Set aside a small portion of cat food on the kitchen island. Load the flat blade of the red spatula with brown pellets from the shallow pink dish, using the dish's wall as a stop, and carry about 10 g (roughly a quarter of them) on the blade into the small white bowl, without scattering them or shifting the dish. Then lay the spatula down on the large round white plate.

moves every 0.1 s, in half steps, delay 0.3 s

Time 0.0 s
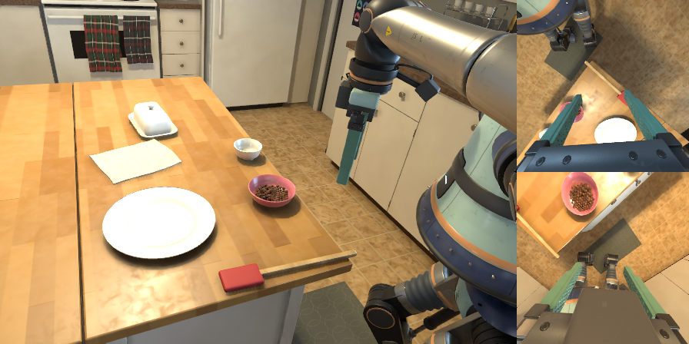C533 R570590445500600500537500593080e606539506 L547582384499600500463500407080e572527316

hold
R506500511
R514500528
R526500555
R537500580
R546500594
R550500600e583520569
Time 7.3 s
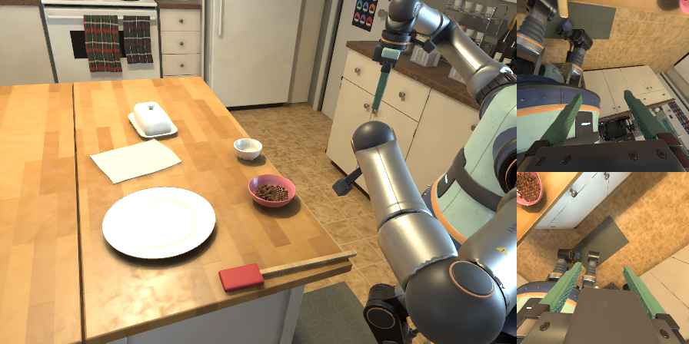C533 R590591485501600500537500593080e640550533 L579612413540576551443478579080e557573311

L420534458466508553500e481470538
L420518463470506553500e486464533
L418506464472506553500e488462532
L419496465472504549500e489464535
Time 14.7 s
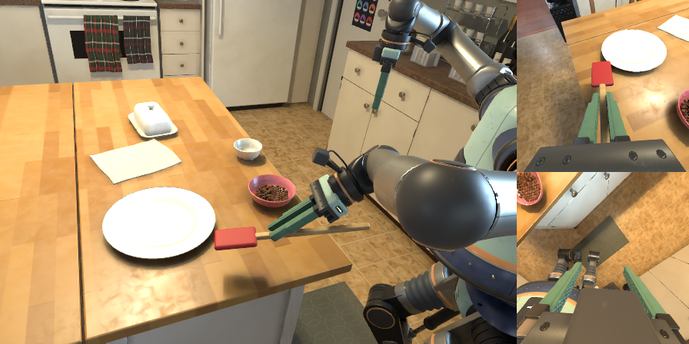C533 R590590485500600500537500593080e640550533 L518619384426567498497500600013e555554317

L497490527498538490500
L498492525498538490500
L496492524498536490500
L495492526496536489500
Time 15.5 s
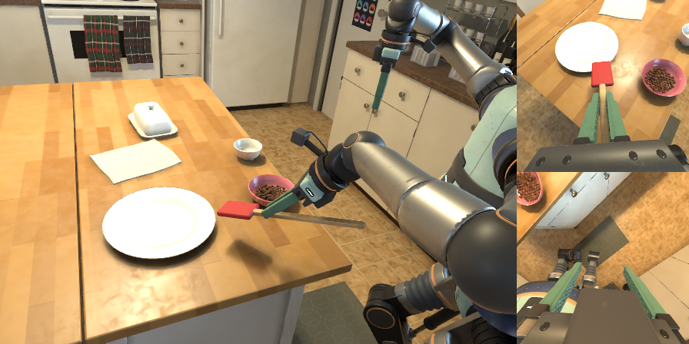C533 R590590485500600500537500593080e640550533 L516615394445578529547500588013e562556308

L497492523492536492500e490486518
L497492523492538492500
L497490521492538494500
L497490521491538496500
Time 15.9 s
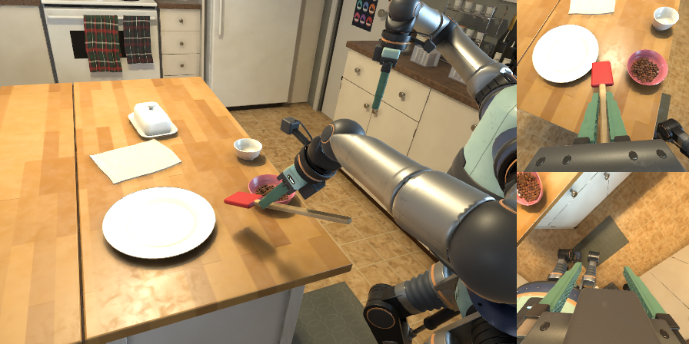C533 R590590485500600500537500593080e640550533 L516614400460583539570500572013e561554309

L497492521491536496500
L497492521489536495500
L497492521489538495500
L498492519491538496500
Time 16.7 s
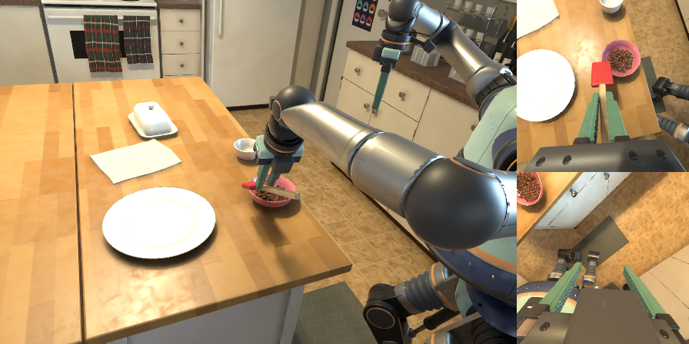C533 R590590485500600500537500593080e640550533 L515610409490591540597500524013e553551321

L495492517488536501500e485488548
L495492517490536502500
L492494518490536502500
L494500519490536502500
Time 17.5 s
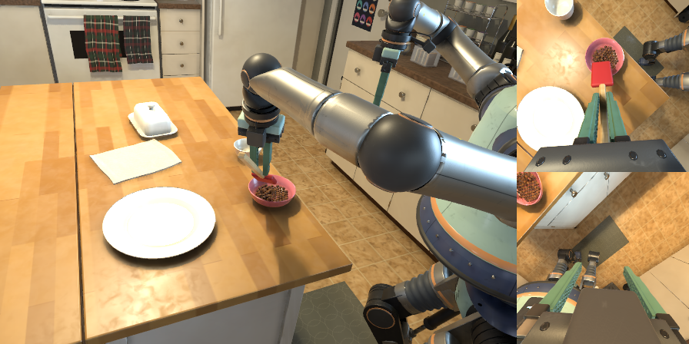C533 R590590485500600500537500593080e640550533 L512607417508597524595500469013e546549342

L497510503
hold
hold
hold
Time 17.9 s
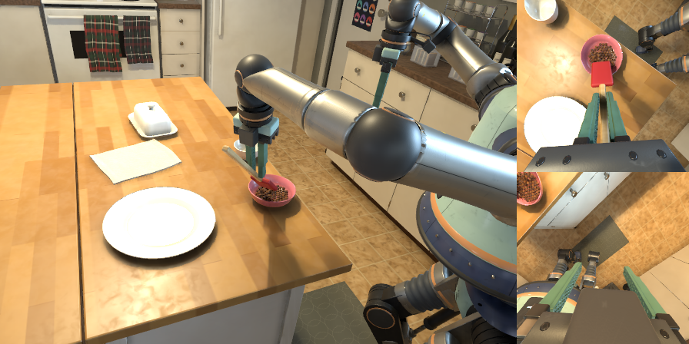C533 R590590485500600500537500593080e640550533 L511611419509598518589500454013e544551348

L505512504
L508524508497500501500
L509530510
L509528510
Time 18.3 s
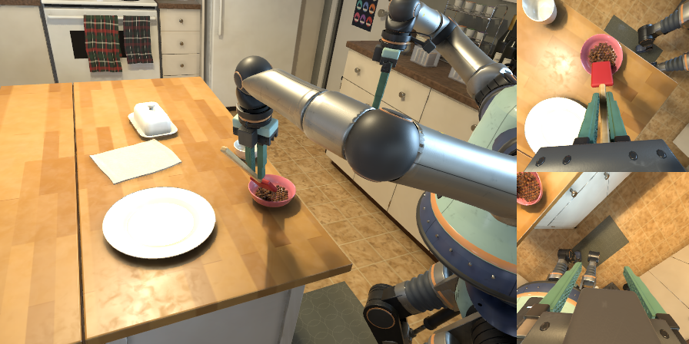C533 R590590485500600500537500593080e640550533 L511611419509598518589500454013e544551349

L509522510
L508516512
L506510511503500499500
L505506509
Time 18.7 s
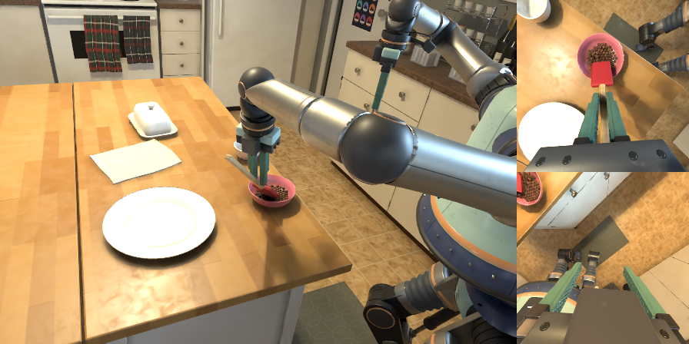C533 R590590485500600500537500593080e640550533 L513618422509598517589500454013e544554350

L501500503497500501500
L498494499489500506500
L500486504477500512500
L507482514469500515500
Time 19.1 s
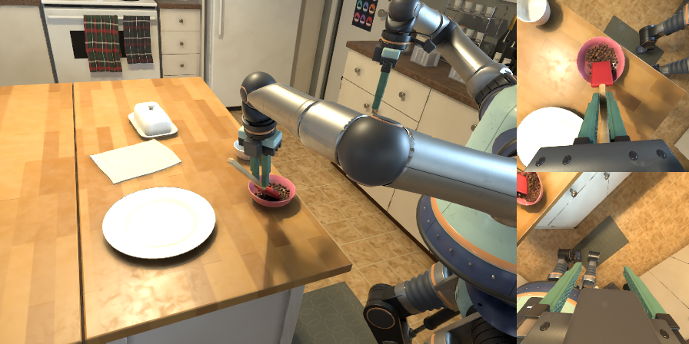C533 R590590485500600500537500593080e640550533 L514619423510598518589500454013e543554351

L512482523466500518500
L513484525466500518500e520466583
L513486525466500518500
L514486528466500518500
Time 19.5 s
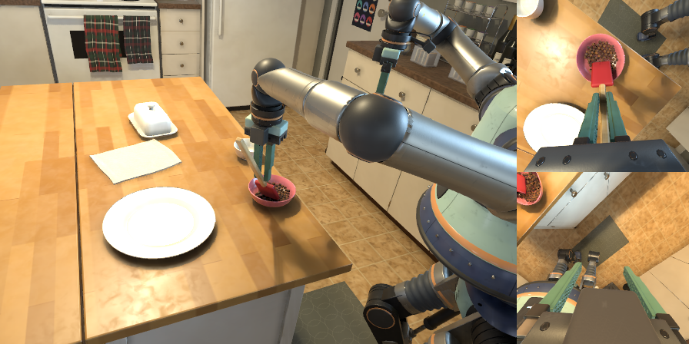C533 R590590485500600500537500593080e640550533 L515616425501600502589500454013e544550358

L514490528466500518500
L516492529469502517500
L513496525474502515500
L509498519479500513500
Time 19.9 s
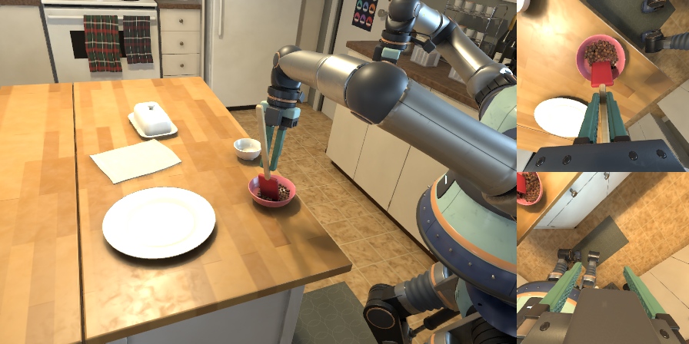C533 R590590485501600500537500593080e640550533 L518613432486595473589500454013e551545382

L507500510489500506500
L503500503
L498500499500500500500
hold
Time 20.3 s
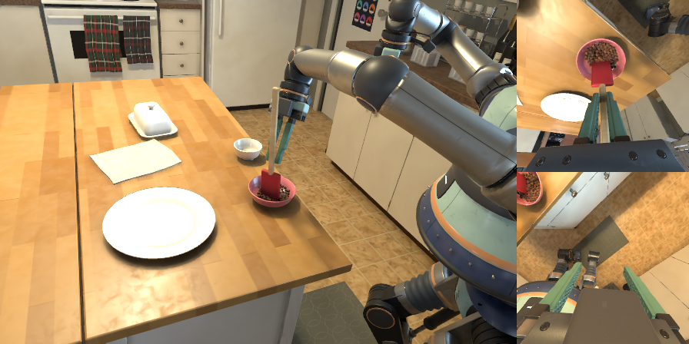C533 R590590485500600500537500593080e640550533 L520612436478589459589500454013e556547393

hold
hold
L500500500
hold
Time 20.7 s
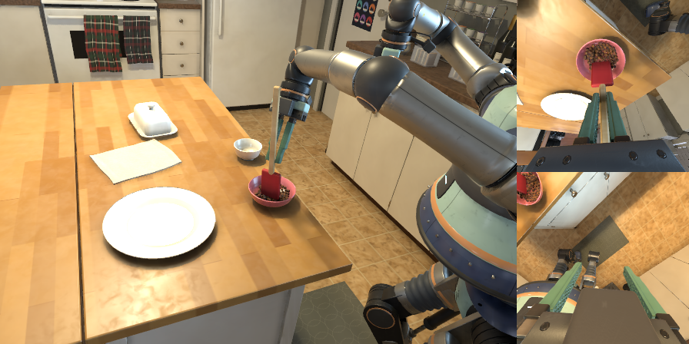C533 R590590485500600500537500593080e640550533 L520612436478589459589500454013e556547394

hold
hold
hold
hold
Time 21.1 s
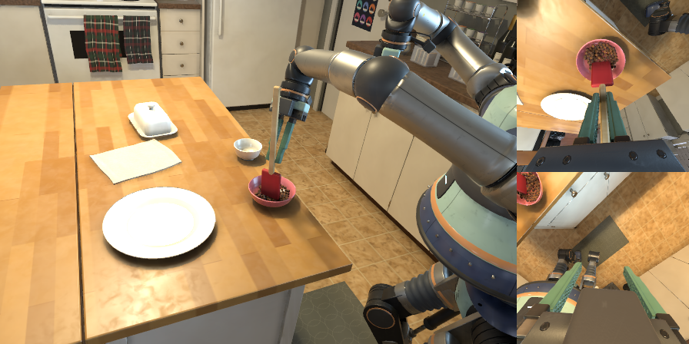C533 R590590485500600500537500593080e640550533 L520612436478589459589500454013e556547394

hold
hold
hold
hold
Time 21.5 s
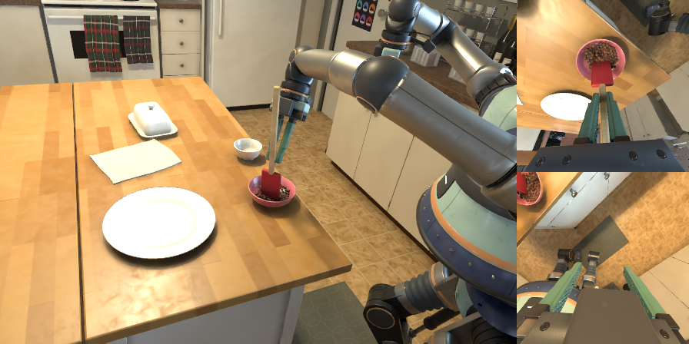C533 R590590485500600500537500593080e640550533 L520612436478589459589500454013e556547394

hold
hold
hold
hold
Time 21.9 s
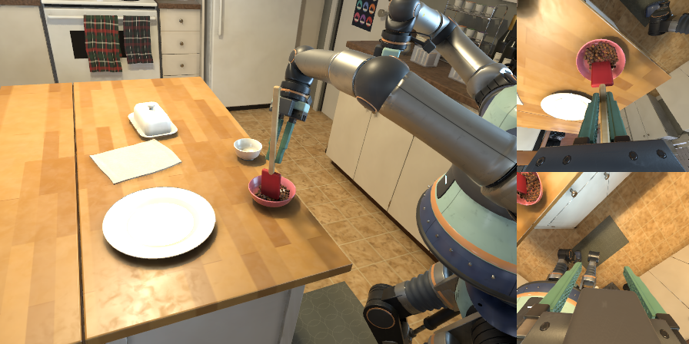C533 R590590485500600500537500593080e640550533 L520612436478589459589500454013e556547394

hold
hold
hold
hold
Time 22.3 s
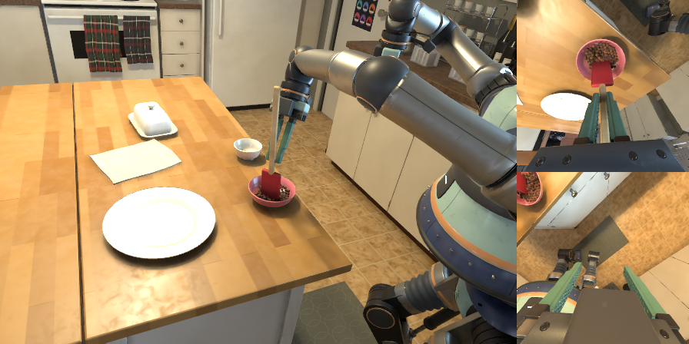C533 R590590485500600500537500593080e640550533 L520612436478589459589500454013e556547394

hold
hold
hold
hold
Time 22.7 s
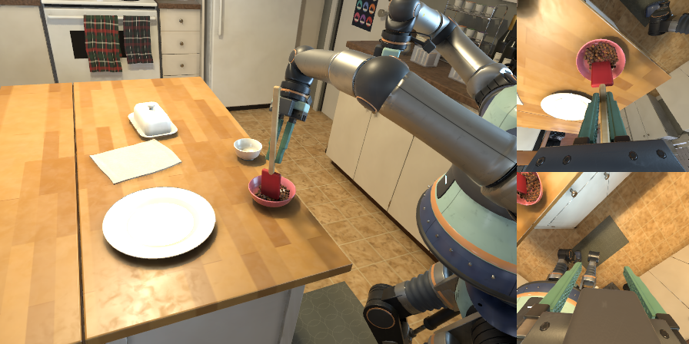C533 R590590485500600500537500593080e640550533 L520612436478589459589500454013e556547394

hold
hold
hold
hold
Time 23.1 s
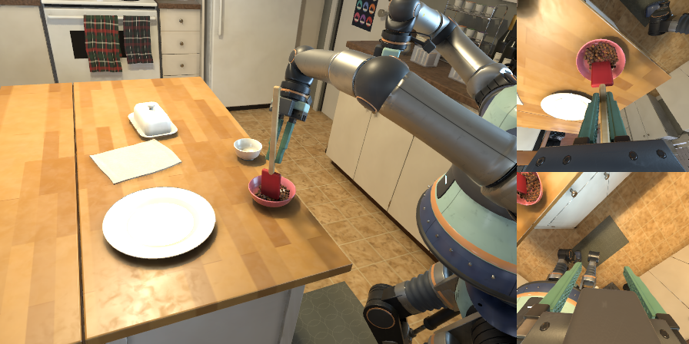C533 R590590485500600500537500593080e640550533 L520612436478589459589500454013e556547394

hold
hold
hold
hold
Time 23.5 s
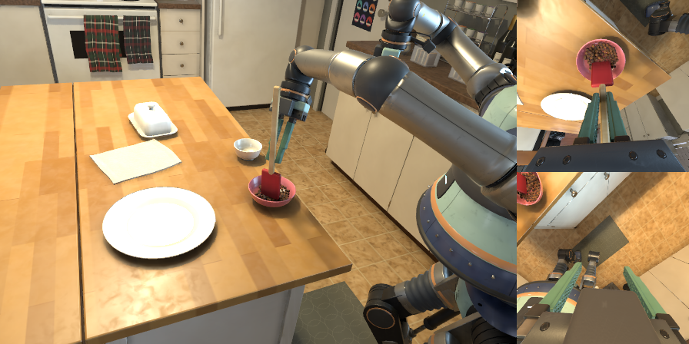C533 R590590485500600500537500593080e640550533 L520612436478589459589500454013e556547394

hold
hold
hold
hold
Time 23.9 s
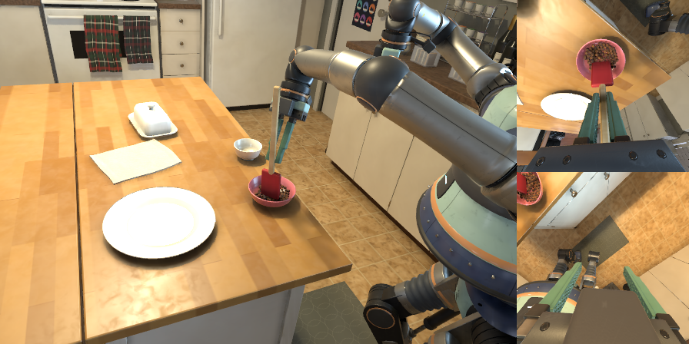C533 R590590485500600500537500593080e640550533 L520612436478589459589500454013e556547394

hold
hold
hold
hold
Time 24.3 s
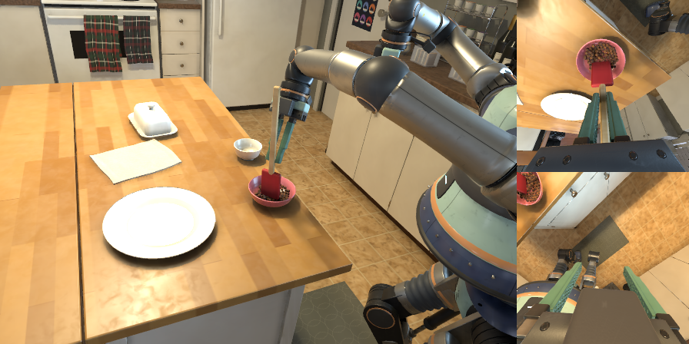C533 R590590485500600500537500593080e640550533 L520612436478589459589500454013e556547394

hold
hold
hold
hold
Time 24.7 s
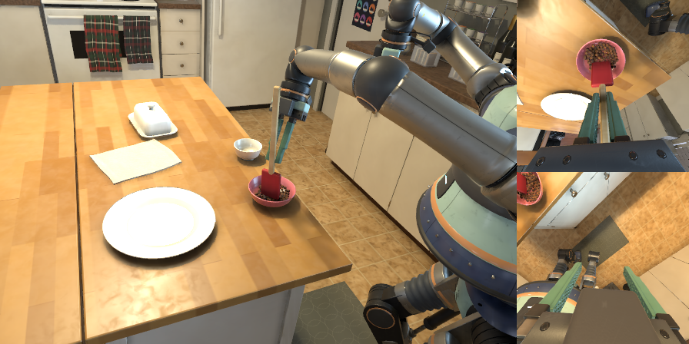C533 R590590485500600500537500593080e640550533 L520612436478589459589500454013e556547394

hold
hold
hold
hold
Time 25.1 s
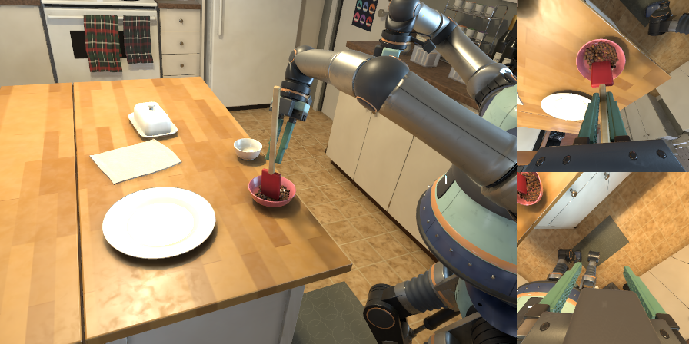C533 R590590485500600500537500593080e640550533 L520612436478589459589500454013e556547394

hold
hold
hold
hold
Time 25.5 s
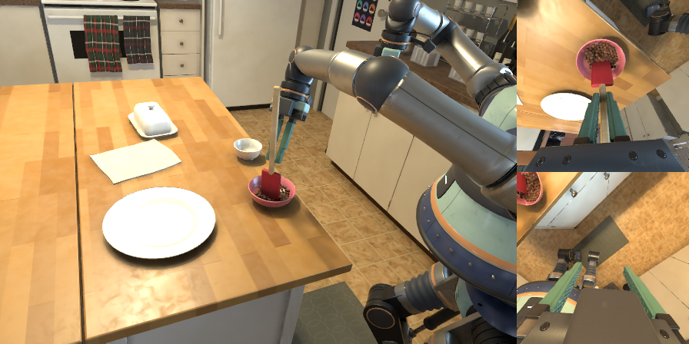C533 R590590485500600500537500593080e640550533 L520612436478589459589500454013e556547394

hold
hold
hold
hold
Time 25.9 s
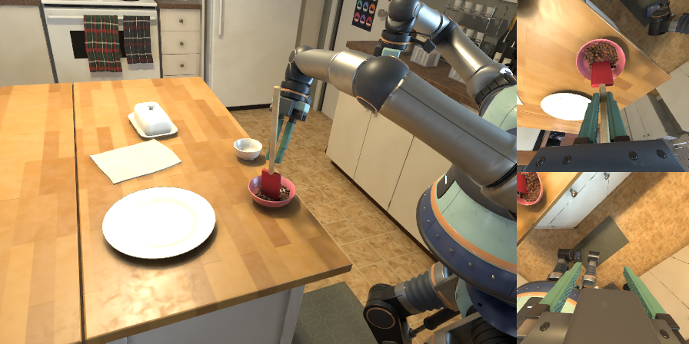C533 R590590485500600500537500593080e640550533 L520612436478589459589500454013e556547394

hold
hold
hold
hold
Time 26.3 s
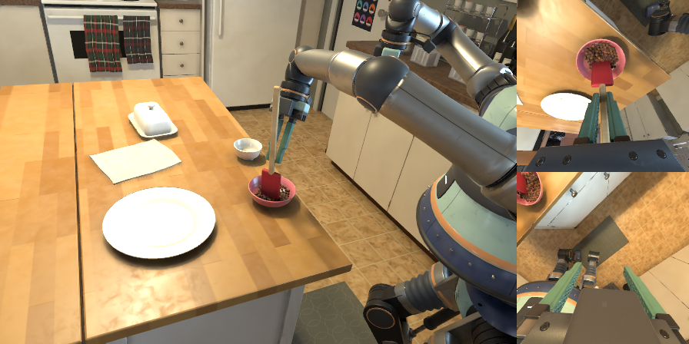C533 R590590485500600500537500593080e640550533 L520612436478589459589500454013e556547394

hold
hold
hold
hold
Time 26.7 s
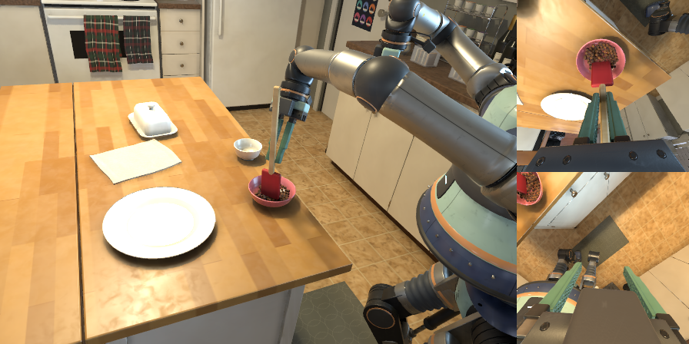C533 R590590485500600500537500593080e640550533 L520612436478589459589500454013e556547394

hold
hold
hold
hold
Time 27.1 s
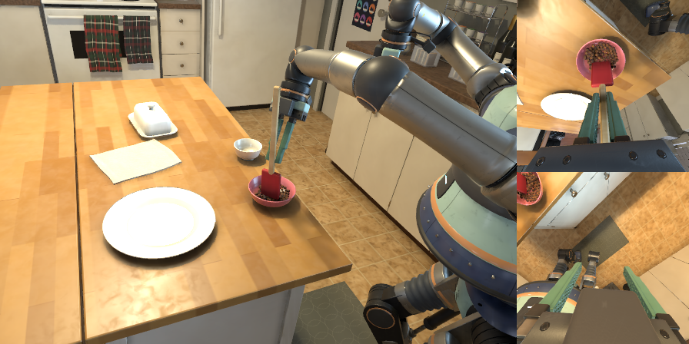C533 R590590485500600500537500593080e640550533 L520612436478589459589500454013e556547394

hold
hold
hold
hold
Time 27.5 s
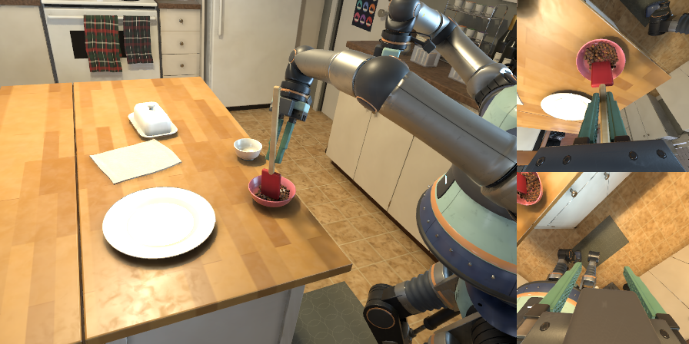C533 R590590485500600500537500593080e640550533 L520612436478589459589500454013e556547394

hold
hold
hold
hold
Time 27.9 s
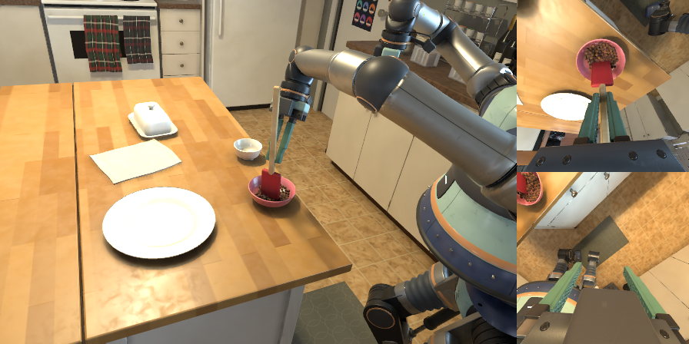C533 R590590485500600500537500593080e640550533 L520612436478589459589500454013e556547394

hold
hold
hold
hold
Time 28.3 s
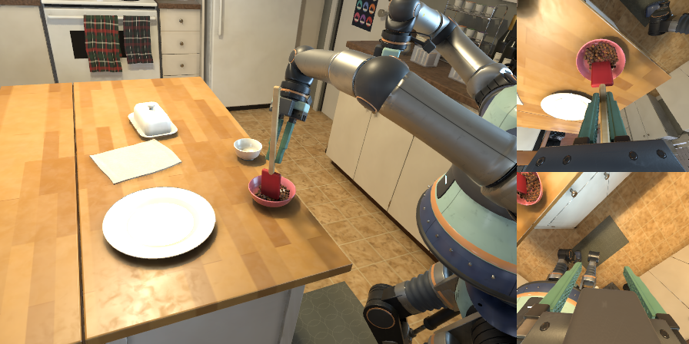C533 R590590485500600500537500593080e640550533 L520612436478589459589500454013e556547394

hold
hold
hold
hold
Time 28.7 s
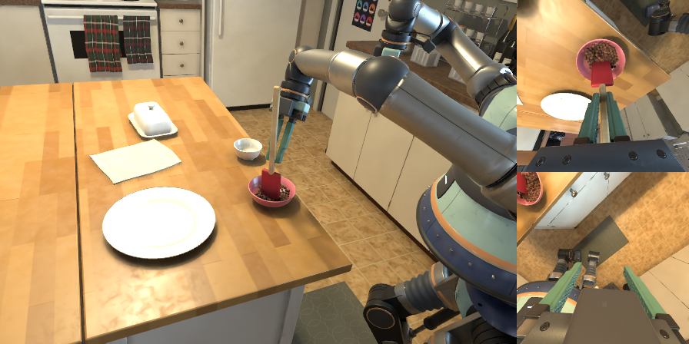C533 R590590485500600500537500593080e640550533 L520612436478589459589500454013e556547394

hold
hold
hold
hold
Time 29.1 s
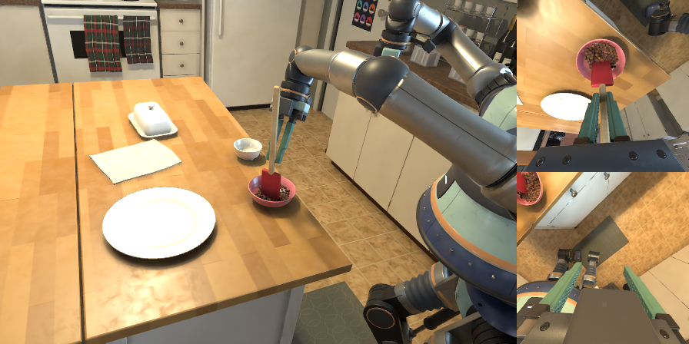C533 R590590485500600500537500593080e640550533 L520612436478589459589500454013e556547394

hold
hold
hold
hold
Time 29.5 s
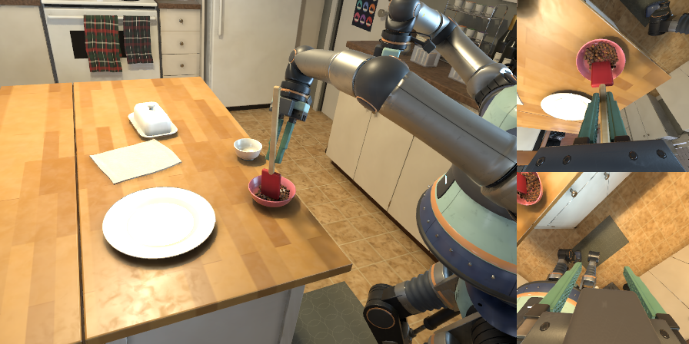C533 R590590485500600500537500593080e640550533 L520612436478589459589500454013e556547394

hold
hold
hold
hold
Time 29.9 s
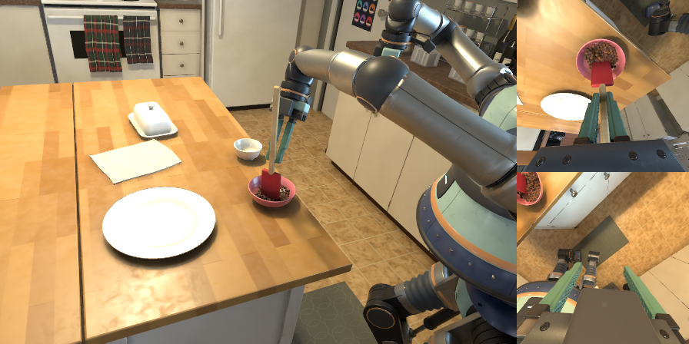C533 R590590485500600500537500593080e640550533 L520612436478589459589500454013e556547394

hold
hold
hold
hold
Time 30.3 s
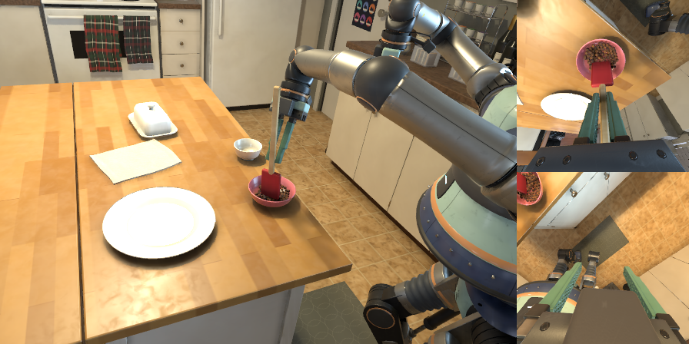C533 R590590485500600500537500593080e640550533 L520612436478589459589500454013e556547394

hold
hold
hold
hold
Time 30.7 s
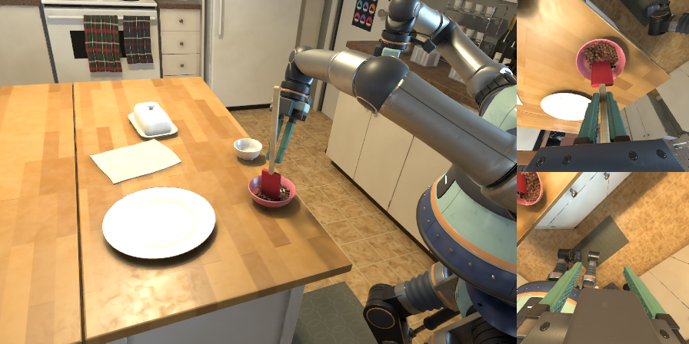C533 R590590485500600500537500593080e640550533 L520612436478589459589500454013e556547394

hold
hold
hold
hold
